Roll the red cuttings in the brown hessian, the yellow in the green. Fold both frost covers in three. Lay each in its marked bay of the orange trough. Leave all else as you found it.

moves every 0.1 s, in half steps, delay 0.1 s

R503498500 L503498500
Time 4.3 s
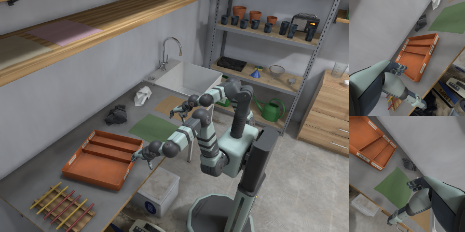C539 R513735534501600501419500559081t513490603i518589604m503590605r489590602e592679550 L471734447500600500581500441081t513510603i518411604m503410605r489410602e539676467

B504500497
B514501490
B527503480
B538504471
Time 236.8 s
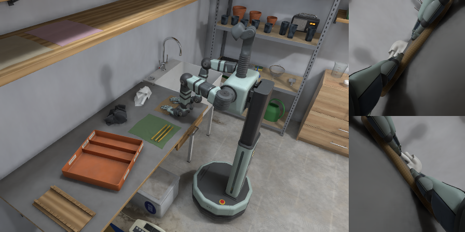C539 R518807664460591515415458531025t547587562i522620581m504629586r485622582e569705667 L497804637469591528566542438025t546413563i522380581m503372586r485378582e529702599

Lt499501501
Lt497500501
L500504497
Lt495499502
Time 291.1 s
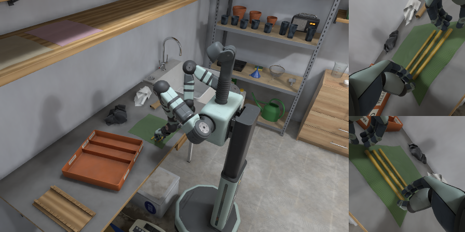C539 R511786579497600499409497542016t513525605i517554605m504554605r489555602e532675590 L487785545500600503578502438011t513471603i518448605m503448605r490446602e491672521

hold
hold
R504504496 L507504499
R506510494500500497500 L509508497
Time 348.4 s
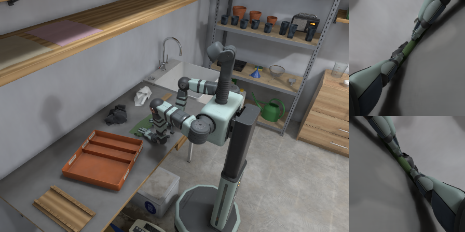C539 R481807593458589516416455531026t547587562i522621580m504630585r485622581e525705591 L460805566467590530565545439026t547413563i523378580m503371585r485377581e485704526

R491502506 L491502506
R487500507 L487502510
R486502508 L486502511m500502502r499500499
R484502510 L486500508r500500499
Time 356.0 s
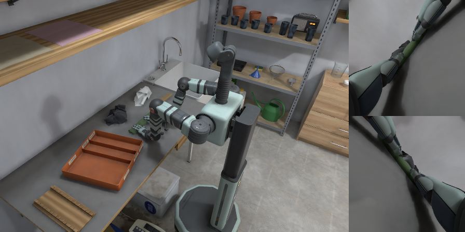C539 R470807600458589515416455531026t546587562i522621581m504629585r485622582e525705590 L449803573467590530565545438025t546413562i523380581m504371585r485378581e485704525

Rm500498502r500500499 Li499502502r500500499
Ri500499501r500500499
R500502500r500500499 L500502500r499499498
R496502504r500500498 L496502504m499502502r499499498
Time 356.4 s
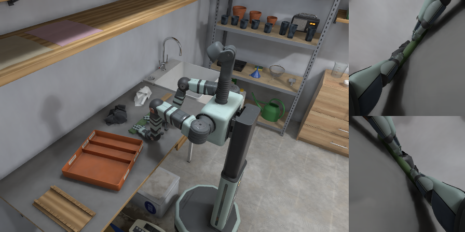C539 R470807600458589515416455531025t546587562i522620581m504629585r485622582e525705590 L449803573467589530565545438025t546413562i522380581m504371586r486378582e485704525

R490502507i500499501r500500498 L490502507
R487502510m499498502r499500498 L486502508
R487502510r499500497 L486502508m500501501r500499497
R487502510r499501496 L486502508m500500499r500499497
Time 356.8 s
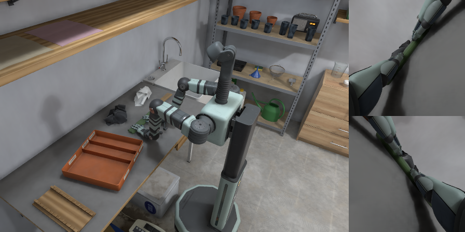C539 R467807602458589515416455531025t546587562i523621581m504628586r485622582e525706590 L446803574467589530565545439024t546413562i522380581m503373587r485378582e485704525

R486500508r499502495 L486502508i500502503m500499499r500499497
R486500508m500500501r500500501 L489502508r500499496
R486500508i500498503m500501499r500501501 L489502508r499498495
R487498510m501501499r501499502 L487500510r500498496
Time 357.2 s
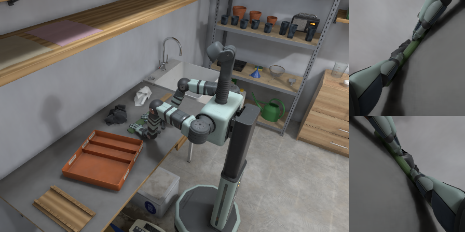C539 R464807604458590514416456531024t546587562i522621581m503628587r485623579e525707590 L443803576467590530565544438025t546413562i522379581m503372586r485378581e485705525

R489500508r501498502 L487500510i501502502r500501501
R487500510 L486500508
R487502510t500500501 L486500508
R487502510 L486500508r500501503
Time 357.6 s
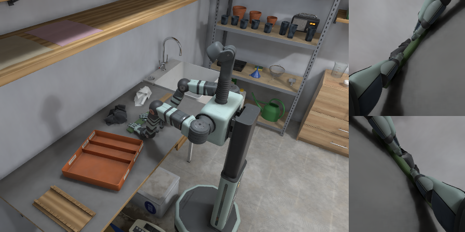C539 R461807606458590514416456531024t546587562i523620582m504628586r485622581e525708590 L440804578467590530565544438024t546413562i522381583m503372586r485378580e485707525

R489500508i500499500 L486500508i501500500r500501502
R486500508 L486500508t499500501i500499499r500500501
R486502508i500500499 L486502508
R487502510i500501499 L487502510
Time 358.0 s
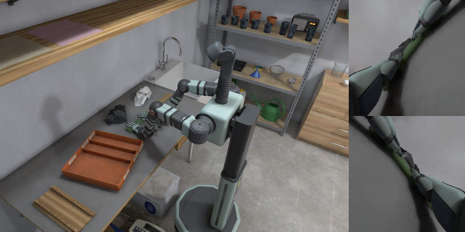C539 R458807608458590514416456531023t547588562i523619583m504628586r485621581e525709590 L437803580467590530565544438024t546413562i523380582m503372586r485378582e485708525

R487500510t500499502 L487502510t500500501r500500499
R487502510i500501499 L486502508r500501500
R489502508 L487502507t501501502r500500499
R494502506 Lr500499500
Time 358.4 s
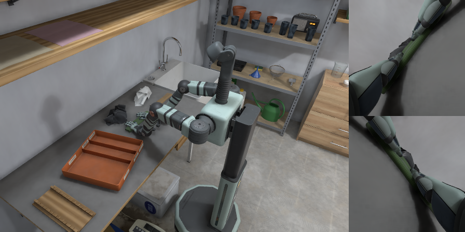C539 R454807609458590514416455531024t547588562i523620581m504628586r485621581e525711591 L433803582467590530565544438024t547412561i523380582m503372586r485379582e485710525

Rt500499502
Lt500502502
Rt501498502 L501502499500500500500
Rt499499502 Lt500501502
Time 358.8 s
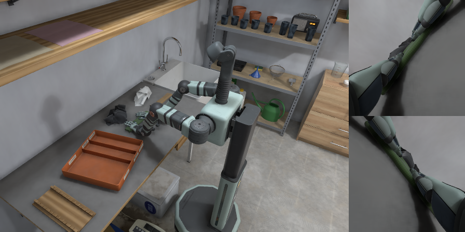C539 R454807610458590514416456531024t547587562i523620581m504628586r485621581e525711591 L433803583467590530565544438024t547413562i523380582m503372586r485378582e485711525

hold
hold
R501490499 L501490499
R503478497 L501478496
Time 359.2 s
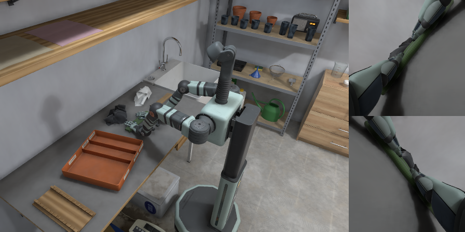C539 R454806610458590514416456531025t547587563i523620581m504628586r485621581e525710591 L433803583468590530565544438025t547413563i523380582m503372586r485378582e484710525

R507462496 L504464496
R514450492t500501499 L511454492t499499499
R524448485501502499500 L524454482
R536454479 L533460474
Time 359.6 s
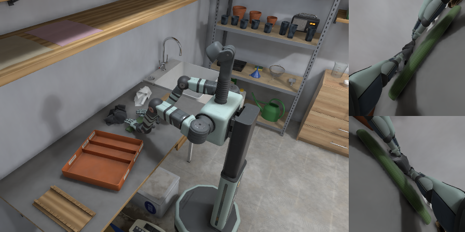C539 R456799609459590515416456531025t547587564i523620581m504628586r485621581e525703591 L434796582468590530565544438025t547413563i523380582m503372586r485378582e484703525

R543460478501500499500 L536464471t501500499
R543464478t501500499 L537468469
R544466479 L539468468t500500499
R546466478t500500499 L539468468t499500500
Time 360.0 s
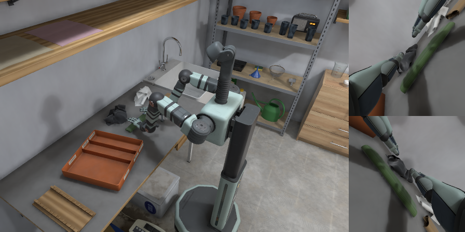C539 R464790605459590515415457531024t547587563i523620581m504628586r485621581e526691590 L442788575468590530565544438024t547413562i523380582m503372586r485378582e485692524

R547468477t499500500 L542470468
R548472475 L543472467
R550476477 L542474465
R546480478 L539476468t501500500
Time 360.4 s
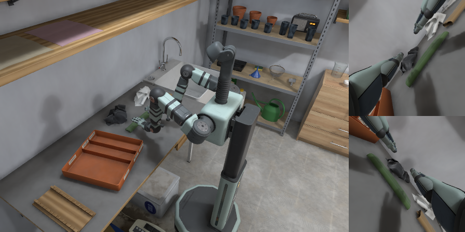C539 R474784600459590515415457531024t546587562i523620581m504628586r485621581e529682590 L451782568468590530565544438024t546413562i523380582m503372586r485378582e486683522

R537484484 L531482475500498497500
R528490486 L523488481
R516494490 L514494489500500500500
R506498497
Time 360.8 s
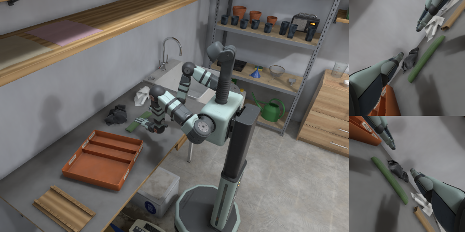C539 R482781597459590515415457531024t546587562i523620581m504628586r486621581e531679591 L457779563468590530566544439024t547413562i523380582m503372586r485378582e486679519

hold
hold
hold
Lt508507504i499503504m500501502
Lt519528517i497511511m500510509r501505505
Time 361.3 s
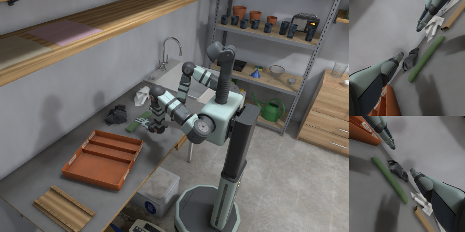C539 R482781597459590515415457531024t546587562i523620581m504628586r486621581e531678592 L457779563468590530566544439024t547413562i523380582m503372586r485378582e486678519

Lt512553533i496524519m500523516r502515513
Lt484573538i496525517m500534516r503519515
Lt451575527m500526511r503525514
Lt453551512i499511505m500515504
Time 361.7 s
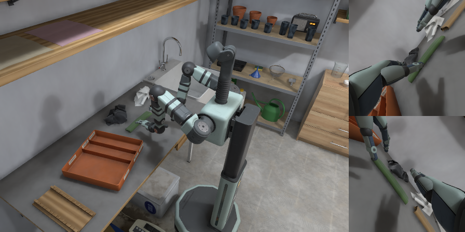C539 R482781597460590515415457531024t546587562i523620581m504628586r486621581e531678591 L457779563468590530566544439057t555471599i518403601m503399603r487394595e486678519

Lt469528500m500507501r502512505
Lt488511497r501505502
Lt495504499
Rt501500500
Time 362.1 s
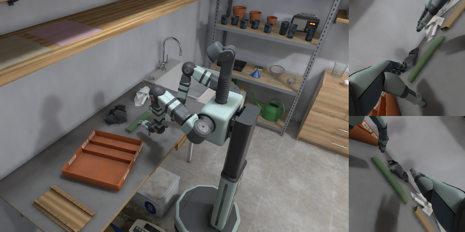C539 R482781597460590515415457531024t546587562i523620581m504628586r486621581e531678591 L457779563468590530566544439081t514510603i518411604m503410605r490409602e486678519

Rt509493504i499496505m500499502r500500501
Rt519472517i498491510m500490509r501496505 Lt499501500
Rt512447532i496479518m499479515r502485513
Rt484428538i496477517m499467516r503480515
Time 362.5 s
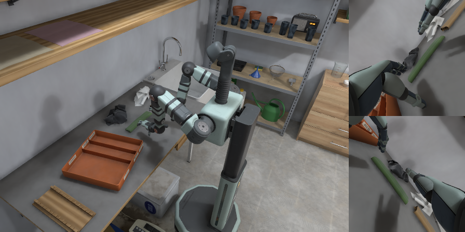C539 R482781597460590515415457531033t560573572i521615588m504623592r486620584e531678591 L457779563468590530566544439081t513510603i518411604m503410605r490410602e486678519

Rt452426526m500471510r503476514
Rt453449513i499486507r502483509
Rt470472499r501488505
Rt489488497
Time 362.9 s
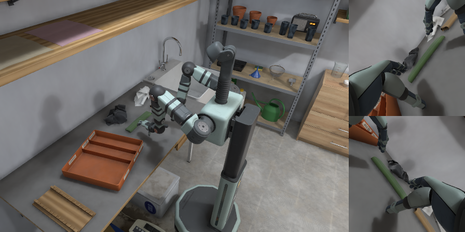C539 R482781597460590515415457531081t521497605i518592603m504591605r489594601e531678591 L457779563468590530566544439081t512511603i518411604m503410605r490410602e486678519

Rt495495498
hold
Rt498502501i500498501m500497501r500497500 Lt500497501i500503501m500503500r500503500
R507492502t499501500i500499500m500499500r500499500 L500490494t500499501i500501501m500502500r500502500
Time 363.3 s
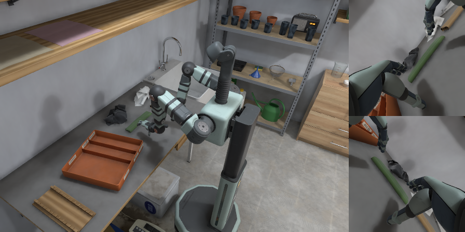C539 R482781597460590515415457531081t513490603i518589604m504590605r489590602e531678591 L457779563468590530566544439081t512511603i518411604m503410605r490410602e486678519

R513480507t499502501i500498501m500498500r500498500 L496478490t500497501i500503501m500501500r500501500
R520468512 L490464484m500503500r500502500
R525458517t500503501i500498501 L486454477t500496501i500505501m500502500r500505500
R532452522r500497500 L478452466t501500500i500502500m500501500r500502500
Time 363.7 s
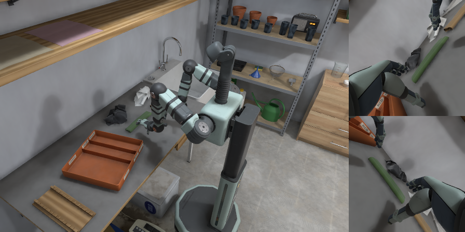C539 R484776599459590515415457531081t513491604i518587605m504588605r489588602e532674591 L455774561468590530566544439081t512508604i518414605m503413605r490413602e488674518

R539446526t500508502i499496501m500498500r500496500 L471456456500498500500t500498500i500503500m500502500r500502500
R545446532501498501500t500502500i500499500r500498500e527454488 L460464447t500495500i500504500m500505500r500504500
R546444533t500501500i500499500m500499500r500497500e536462520 L449474438499502501500e484490466
R545448532500496503500t500511501i500496501m500496500e543474550 L442482437497504503500t500495500i500504500m500505500r500505500
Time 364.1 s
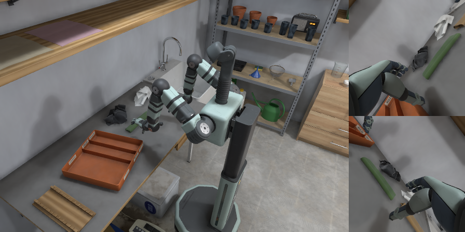C539 R493765606459590516415456530076t513497605i518584606m504586605r489585602e537663587 L448765551468590530566544438073t513503605i518419605m503417605r490417602e490666514

R543452530500496506500t500500499i500499499m500498500e543488567 L437486438496504501500t500496500m500502500r500505500
R541458530501494507500t500500499i500497499m500495500r500498500e548498576 L436490440496506501500t500485501i500509501m500505500
R538460527501494507500t500505500i500497500r500497500e557502576 L434490441497506503500t500499500i500501500m500502500r500501500
R536464523503494509500t500499500i500501500m500499500r500499500e560504573 L434492441496506504500m500501500r500501500
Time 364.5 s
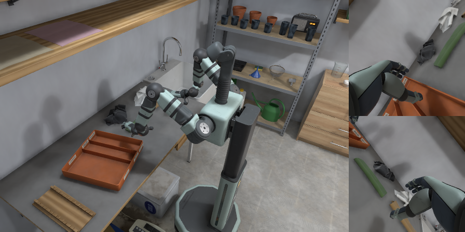C539 R503754614456588516416453528069t513500605i518580605m504582605r490581602e551659604 L432762536468590528562542434057t513493605i518426606m504422605r490423602e482667502

R535468522503494509500t500500499i500499500m500498500r500498500e560506565 L434492441494506503500t500497500i500502500m500502500r500502500
R535474522503494509500t500503500i500497500e567508560 L434494441494508503500t500501500i500501500
R534478523503494509500t500498499i500501499m500499500r500499500e577506556 L433496442494508503500t500496500i500503500
R532480522503494509500t500499500i500499500m500498500r500499500e581506549 L434498444494506503500t500503499i500498499
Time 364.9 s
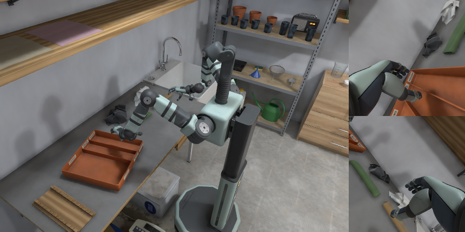C539 R509749618451586515418448524065t513502605i518578606m504580605r490580602e562660614 L419762524467591526558541429057t513494605i518426606m504423605r490424602e478670495

R531482517501496507500e577506539 L437496447496506504500t500500499i500500499m500501500
R525486515501496504500i500499500e559504524 L448498453496506504500t500502500i500499500
R518490510501496504500e535504513 L461498463497504503500t500501500m500501500
R511494506 L476500478499502501500m500501500
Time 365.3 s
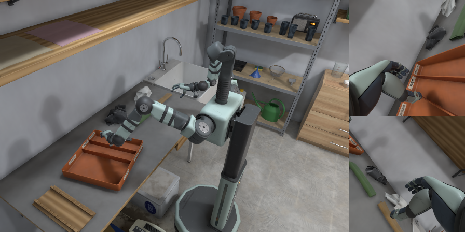C539 R514745622446583514420444521066t513500604i518578605m504579605r490579602e579661623 L406761513466591523553539425058t513496605i518425605m504424605r490424602e473675487

L492498491
R503500500
L503498500
hold
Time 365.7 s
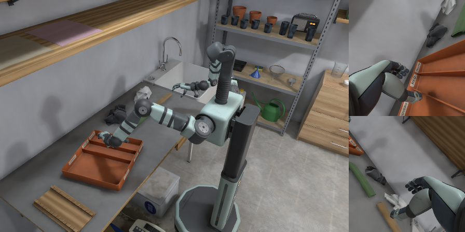C539 R515745622445583514420444520066t513500604i518579605m504579605r490579602e581661624 L404761511466591523553539425059t513496605i518425605m504425605r490424602e471677485

B501498496
B503493486
B506488473
B509482461
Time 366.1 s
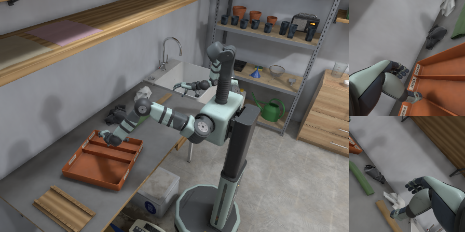C539 R518744625446583516421444523066t513500604i518579605m504579605r490579602e583661625 L404761517467591525551539423059t513496605i518425605m504425605r490424602e471677488

B511477450
L503496506499500501500 B512473440
L504496501 B513469433
B514467428
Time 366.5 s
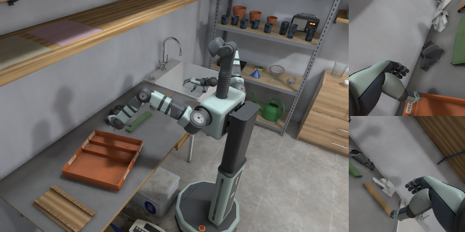C539 R539745647449583524425444535066t513500604i518579605m504579605r490579602e601661634 L409761558471591529538539416059t513496605i518425605m504425605r490424602e470677515

B515466425
B515465423
B515465425
B514467428
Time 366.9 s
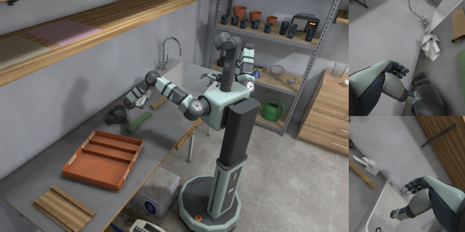C539 R574745669456583535435444551066t513500604i518579605m504579605r490579602e631661642 L427761612478591535518539410059t513496605i518425605m504425605r490424602e477677555

B513470434
B512474442
B510478451
B508483462
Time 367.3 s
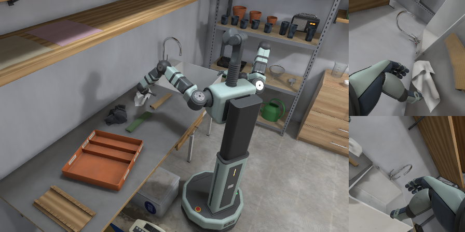C539 R607745681463583543446444563066t513500604i518579605m504579605r490579602e659661644 L452761654485591538500539408059t513496605i518425605m504425605r490424602e491677590

B506489474
B503495487
hold
hold
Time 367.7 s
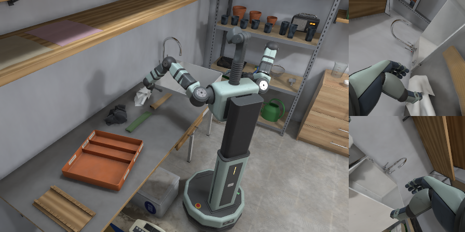C539 R619745684466583545451444566066t513500604i518579605m504579605r490579602e670661643 L463761667487591539494539408059t513496605i518425605m504425605r490424602e498677603

hold
hold
hold
hold
